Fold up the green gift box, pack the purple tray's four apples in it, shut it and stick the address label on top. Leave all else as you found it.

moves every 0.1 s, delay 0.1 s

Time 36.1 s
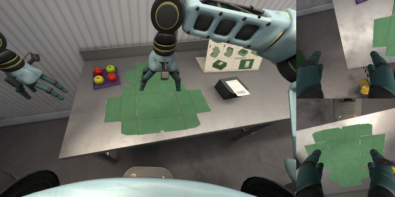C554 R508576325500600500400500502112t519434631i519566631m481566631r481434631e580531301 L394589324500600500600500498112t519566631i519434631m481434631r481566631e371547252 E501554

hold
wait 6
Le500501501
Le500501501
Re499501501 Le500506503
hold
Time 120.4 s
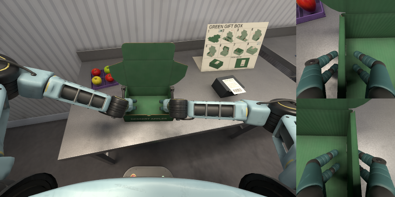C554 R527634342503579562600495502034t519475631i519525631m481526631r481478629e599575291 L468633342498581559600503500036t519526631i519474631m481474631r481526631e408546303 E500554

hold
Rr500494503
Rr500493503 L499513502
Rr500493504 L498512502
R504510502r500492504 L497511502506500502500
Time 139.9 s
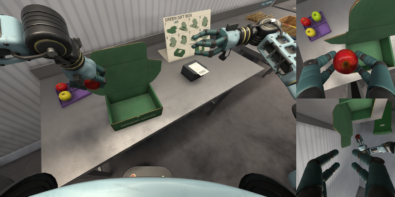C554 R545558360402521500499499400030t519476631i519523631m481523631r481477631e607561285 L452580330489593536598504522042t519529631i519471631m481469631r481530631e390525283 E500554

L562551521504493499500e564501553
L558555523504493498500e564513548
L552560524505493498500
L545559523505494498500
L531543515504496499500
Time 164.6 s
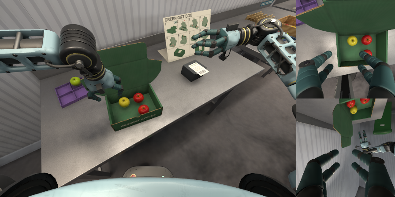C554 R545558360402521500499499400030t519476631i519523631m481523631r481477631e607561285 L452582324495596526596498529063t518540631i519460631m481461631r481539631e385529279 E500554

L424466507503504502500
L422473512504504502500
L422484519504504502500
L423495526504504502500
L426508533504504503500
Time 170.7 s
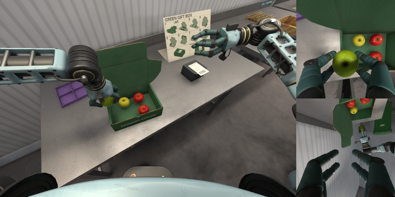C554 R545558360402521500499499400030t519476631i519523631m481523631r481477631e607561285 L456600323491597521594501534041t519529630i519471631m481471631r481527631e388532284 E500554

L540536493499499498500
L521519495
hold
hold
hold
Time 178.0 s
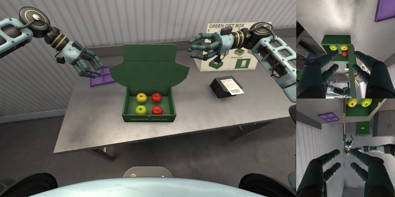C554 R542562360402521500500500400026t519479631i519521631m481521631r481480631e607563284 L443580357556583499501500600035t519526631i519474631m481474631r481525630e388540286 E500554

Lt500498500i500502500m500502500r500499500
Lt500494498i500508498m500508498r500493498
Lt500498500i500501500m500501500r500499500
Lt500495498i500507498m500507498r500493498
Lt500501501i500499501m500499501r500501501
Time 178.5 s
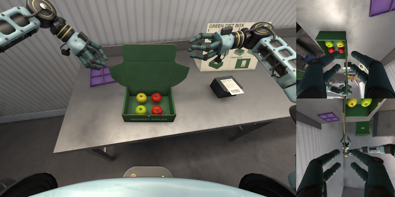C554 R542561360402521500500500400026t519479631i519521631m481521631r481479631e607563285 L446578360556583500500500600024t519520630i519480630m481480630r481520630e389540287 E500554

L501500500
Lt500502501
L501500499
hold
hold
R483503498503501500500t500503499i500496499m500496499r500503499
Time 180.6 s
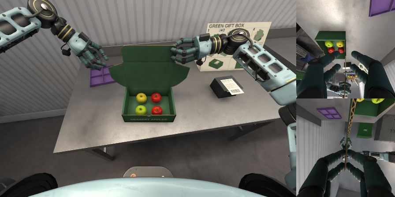C554 R524566358402520505499519402000t519495630i519508631m481505630r481492631e606567285 L446578360556583500500500600026t519521631i519479631m481480631r481520631e389540287 E500554

R501507482543500499500t500517490
R501511482547500499500i500470481
R501514484549500499500m500475483r500530481
R501517486550500500500
R501520488550500500500
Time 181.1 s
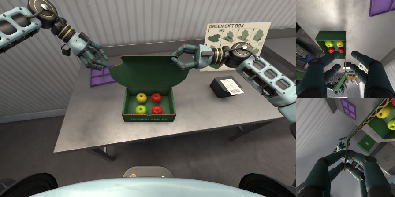C554 R524569352402514516499572431000t519495630i519508631m481505630r481492631e611572277 L446578360556583500500499600026t519521631i519479631m481480631r481520631e390540288 E500554

R500522490549500500500e500523481
R500523493549500499500e495526485
R501523496548500499500
R501522500547500500500
R501521502544500500500
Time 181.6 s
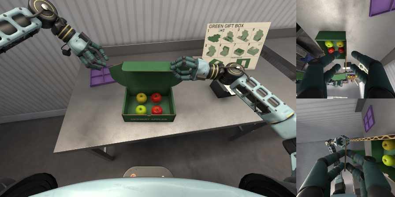C554 R524577349402500521500600498000t519494630i519507630m481505630r481492631e611583269 L446578360556583500500499600026t519521631i519479631m481480631r481520631e390540288 E500554

R501519504540501500500
R501517504534501500500
R501513504525501500500
Rt500514492i500479487m500481488r500524486
R501499499493500500500t500505498i500493497m500493497r500509497
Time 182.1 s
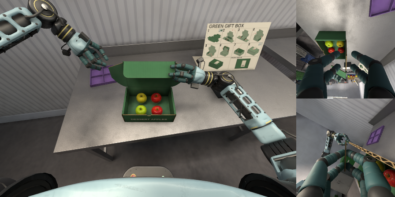C554 R524583350402489519500587549000t519494630i519506630m481505630r481492631e603594267 L446578360556583500500499600026t519521631i519479631m481480631r481520631e390540288 E500554

R501492496474500500500t500499500i500501500m500501500r500499500
R501485494459500500500t500497500i500504500m500503500r500496500
R501481495453500500500t500500499i500501500m500500499r500500499
R501481497457500500500t500500499i500502500m500502500r500499500
R502484499464500500500t500495499i500506500m500507500r500495499
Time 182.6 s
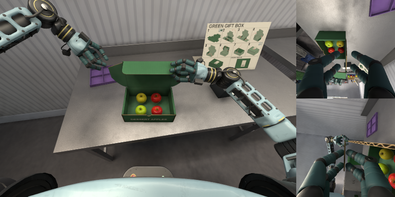C554 R524577349402500521500600500003t519490630i519509630m481507630r481488631e609585268 L446578360556583500500499600026t519521631i519479631m481480631r481520631e389540288 E500554

R503487500469500500500t500493501i500507501m500509501r500493500
R505487501469500500500t500493501i500507501m500508501r500493500
R514483502464500500500t500494501i500507501m500507501r500493500
R524479503457500500500t500495500i500506500m500506500
R537476506453500500500t500497500r500498500
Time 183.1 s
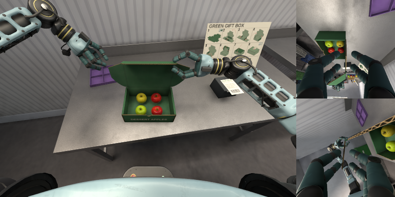C554 R527572349402509519500589455020t519481631i519518631m481517631r481479631e613577269 L446578360556583500500500600026t519521631i519479631m481480631r481520631e389540287 E500554

R543478508453501498500t500501500i500501500m500501500r500502500
R539491511457503487500i500499500r500503500
R531506513461505473500
R524516515465507463500
R521520516467510459500
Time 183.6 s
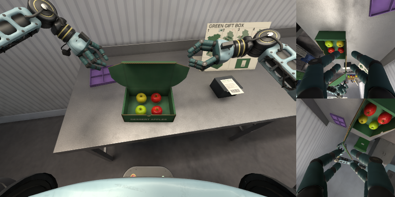C554 R543569354408537509507542409022t519481631i519519631m481519631r481480631e614565275 L446578360556583500500499600026t519521631i519479631m481480631r481520631e389540288 E500554

R521522517469514457500
R519521516473516458500
R513514511482512470500
R506506505492507483500
R502502500498502494500
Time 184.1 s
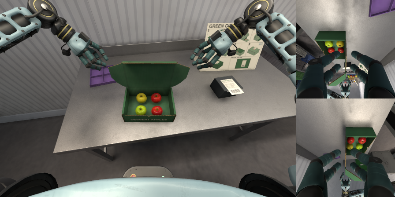C554 R552578360443582499500498400022t519481631i519519631m481519631r481481631e604553289 L446578360556583500500500600026t519521631i519479631m481480631r481520631e389540287 E500554

hold
R500500498
hold
hold
R498500499
hold
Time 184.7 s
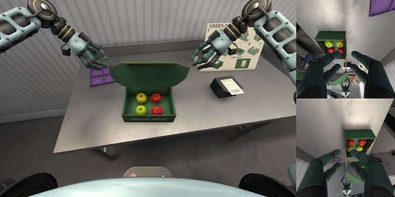C554 R552578360444583499499498400022t519481631i519519631m481519631r481481631e604553290 L446578360556583500500500600026t519521631i519479631m481480631r481520631e389540287 E500554

hold
hold
R490514497501501500500i500499500m500499500r500501500 L509513500499500500500t500499500i500501500m500501500
R480527495t500504499i500493498m500493498r500507498 L519527501t500495499i500508498m500508498r500493498
R475535495501501500500t500504500i500496500m500496500r500504500 L524536501t500495500i500505500m500505500r500495500
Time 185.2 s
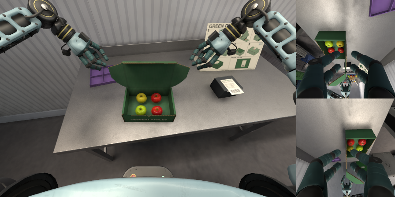C554 R551579360444583499499498400021t519481631i519519631m481519631r481481631e604553290 L446579360556583500500500600025t519521631i519479631m481480631r481520631e390540288 E500554

R477534497t500505498i500492497m500492497r500508497e498509501 L524534500t500495500i500505500m500504500
R482527498t500503501i500498501m500498501r500502501e497507502 L518526498t500496501i500503501m500503501r500497501
R487518498t500504499i500493498m500494498r500507498 L513518498t500496498i500506498m500506498r500495498
R493509498t500502501i500499502m500499502r500501502 L507510498t500489496i500516494m500516494r500484494
R497504499t500504500i500498501m500498501r500503501 Lt500495500i500505500m500504500r500496500
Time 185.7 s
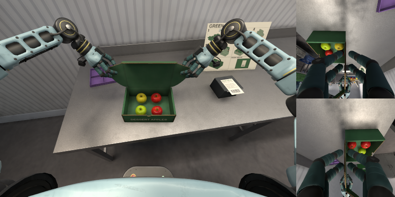C554 R542593359444583500498499400008t519487631i519511630m481512630r481488630e603558289 L455593360556583499500501600010t519513631i519487631m481487631r481514631e392544291 E500554

Ri500498501m500499501r500502501 Lt500499502m500498502
Rt500504500i500496500m500496500r500504500 Lt500498499i500505498m500505498r500495498
Rt500504500i500495500r500505500 Lt500490494i500518490m500518491r500483491
Rt500499500i500501500m500496500r500500501 Lt500484489i500526482m500526483r500475484
Rt500504498i500493497m500494497r500507497 Lt500485491i500524484m500524485
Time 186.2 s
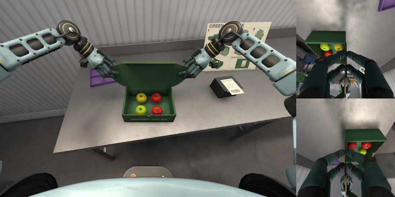C554 R541594359444583500498499400000t519492631i519508631m481509631r481492631e603558290 L456594360556583499500501600000t519508630i519494629m481493629r481507629e392545291 E500554

Rt500512494i500481490m500483491r500519490 Li500523485r500477486
Rt500519489i500472482m500474483r500528481 Lm500522486
R500499498500501500500t500519489i500471481m500473482r500529480 L500498498500499500500
R500499494500508500500t500518490r500528481 L500498495500492500500
R499499489500517500500 L500498490500483500500
R498499484500527500500 L502498484500473500500
R496498481500534500500 L504499481500465501500
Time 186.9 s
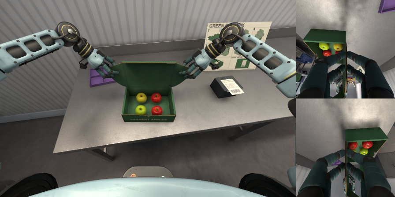C554 R541594358445583505490499401000t519494630i519506630m481507630r481494630e606558287 L457594359556583504492501600000t519508628i519495629m481494629r481507629e390544288 E500554

R493498480500539500500 L507499480500461501500e482486475
R490499480500542500500 L509499480500458500500
R487499481500543501500 L512499481500458500500
R485499483500543501500 L515499482499457500500
R483499486500543501500 L517499485499457500500
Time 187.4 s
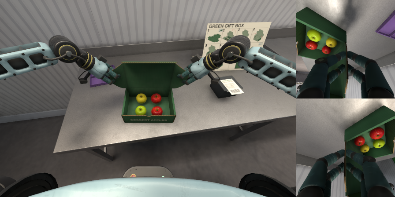C554 R538594351457584535437500423000t519493630i519506630m481507630r481494630e614556277 L459594352543583534438500579000t519508629i519495628m481494629r481507629e382539279 E500554

R481499488500542500500 L519499488500457500500
R481499491500540500500 L519499491501460500500
R482499493501536500500t500513493i500478487m500479488r500522487 L518499493501464500500t500488494i500517490m500517491r500483491
R486499496501525500500t500505498i500492497m500493497r500508497 L514499495500475500500t500496498i500506497m500506497r500494497e525487522
R489499497t500499500i500501500m500501500r500499500 L510499496t500501500i500499500m500499500r500501500
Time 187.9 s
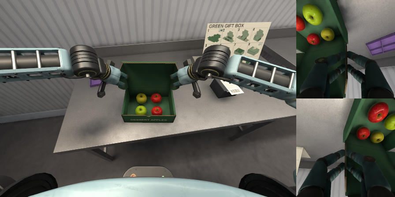C554 R531594347488583554402500478000t519493630i519506630m481506630r481493631e606556287 L466594348514583554403500524000t519508629i519495628m481494629r481507629e392532287 E500554

R491499496500496500500t500497500i500503500m500504500r500497500 L508499496500503500500t500503500i500497500m500497500r500502500
R492500495500484500500t500500499i500500499m500501500r500501499 L508499495500515500500t500501500i500499500m500499500r500499499
R493499494501477501500t500499500i500501500m500503500r500501499 L506499494502523499500t500502500i500498500m500497500r500500499
R496499494503476502500t500494500i500507500m500506500r500498498 L504499494503525498500t500506500i500492500m500492500r500503499
R497499494505475502500t500487501i500516500m500513501r500492498e516499481 L502499494505525498500t500510502i500486501m500487502r500506500
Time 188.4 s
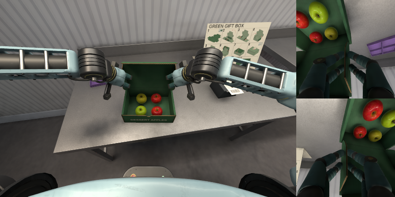C554 R528594345483583553405500470002t519491630i519510631m481509630r481484633e607557286 L469594346518583553405501532004t519511629i519491629m481492629r481516631e391532287 E500554

R498498494505475503500t500494501i500510499m500507501r500500497 L501498495505525498500i500487501m500490502r500503499
R500497494506473504500t500490501i500511500m500511501r500495497 L499498495506526497500t500509501i500489501m500489501r500506499e482511481
R502497494507472505500i500505500 L498497494507528495500t500507501i500493501m500491501r500505499e481511478
R504498494508471506500t500492500i500506500m500509500r500497497 L497498494507529494500t500506500i500495500m500492500r500504499
R504498494508471506500t500494500m500506500r500500498 L496498494507529494500t500505500i500496500
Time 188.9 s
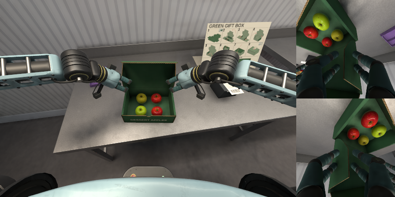C554 R527593343456576547426499432033t519476631i519525631m481523631r481469631e616556274 L470593343545576547427501569034t519525631i519475631m481475631r481532631e381538276 E500554

R505498495507470506500i500503500m500504500r500502499 L495498495507530494500m500497500
R506498497506469506500i500503500m500503500 L494498496506531493500i500498501m500498501
R507497498505467507500t500499500r500506500 L493498498506533492500t500501500r500495500
R509497498505468508500r500508500 L491497499505533492500m500499500r500493500
R517495500505472508500r500509501 L483495501505529492500i500499500r500492500
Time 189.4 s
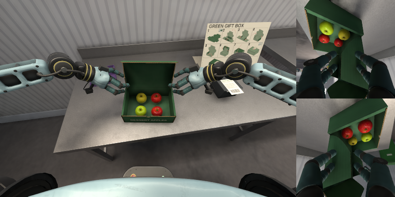C554 R529592341434568530459501409042t519471631i519529631m481529631r481465630e618557269 L468592342567568529461499592042t519529631i519471631m481471631r481535630e377544272 E500554

R528493503505477507500r500508501 L472493504504524493500r500492500
R538489509503480508500 L462489510503519492500
R542487518501482510500 L458486518501518490500
R534485536497483512500r500499500 L466485535497516488500r500500501
R522486548495485513500r500497500 L479486548494515487500r500502500
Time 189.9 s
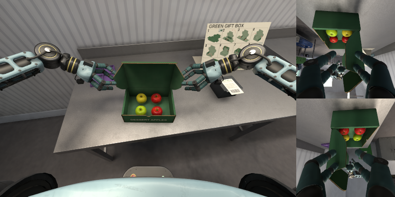C554 R541588344419558508493504400043t519471631i519530631m481529631r481474631e618560270 L456589345581558506495496600043t519529631i519470631m481471631r481527631e378549273 E500554

R510490539495490510500 L492490540495510490500
R503495520r500497500 Lr500502500
hold
hold
hold
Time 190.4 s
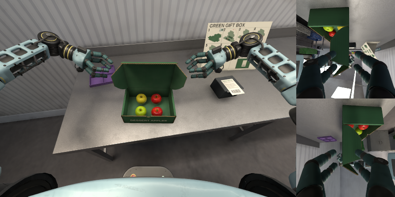C554 R547585356412546493507499400043t519471631i519530631m481529631r481471631e608563283 L451585357588547491509502600043t519529631i519470631m481471631r481529631e387551286 E500554

hold
hold
R500501501 L500501501
R501500500
L500500499
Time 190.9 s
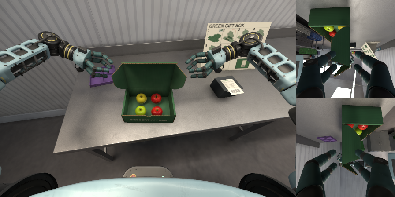C554 R547585357412547494507499400043t519471631i519530631m481529631r481470631e607563284 L451585358588547492509501600043t519529631i519470631m481471631r481529631e388552287 E500554

hold
hold
hold
hold
R484498499497496502500 L516497500497505498500e514498514
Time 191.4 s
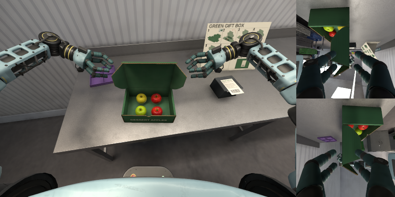C554 R547585357412547494507499400043t519471631i519530631m481529631r481470631e607563284 L451585358588547492509501600043t519529631i519470631m481471631r481529631e388552287 E500554

R469496499494492504500 L532496500494509496500
R457496498493489504500 L544496499493512496500
R456498496494489503500 L544498496494512497500
R460498489498491502500 L540498490498510498500
R467499482503492502500 L533499483503508498500
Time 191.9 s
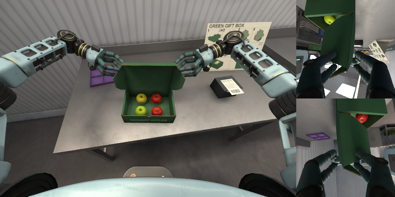C554 R533584356412542479519491402043t519471631i519530631m481529631r481470631e599564291 L465584357587542476523509597043t519529631i519470631m481471631r481529631e397552295 E500554

R478502472512495502500e513505488 L522502472512505497500
R489506464520497503500e529504473 L510506463520503496500
R496510459526499504500i500500501 L502510458526502495500
R499514458528498505500 L499513458528501494500
R501517460529498505500 L498516460529502494500i500501500
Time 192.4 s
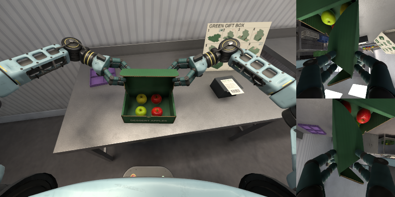C554 R525586343411543484525516405043t519471631i519530631m481529631r481470631e606566285 L472586345588543480529484594043t519529631i519470631m481471631r481530631e390553289 E500554

R501521463530497505500i500499500 L498520463529503494500
R501524465530496505500r500501501 L498524465530504494500e478507465
R501526467530495505500r500502501 L498527467530504494500
R501530470530495505500 L498530470531505494500
R501530474529495504500i500498500 L498530473529505495500r500498500
